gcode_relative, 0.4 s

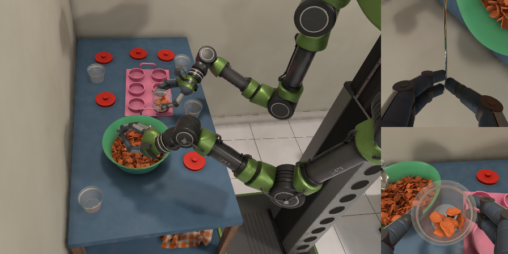R 519 -321 925, 83 9 -56, 11 -99 0, 63, tips 0 -41 145, 12 40 146, -12 38 146. L 675 -96 1004, 74 -63 -23, 20 54 -82, 0, tips 0 8 144, 12 -5 146, -12 -6 146. Base. Camera 674 610 1839, -20 -64 -75, -98 18 11

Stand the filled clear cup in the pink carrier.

T1 G91 G1 X-0.6 Y-1.2 Z0.4 A0.0 B0.0 C0.0 S47.6
T2 G91 G1 X-2.6 Y6.0 Z-24.1 A-4.1 B2.8 C0.9 S0.0
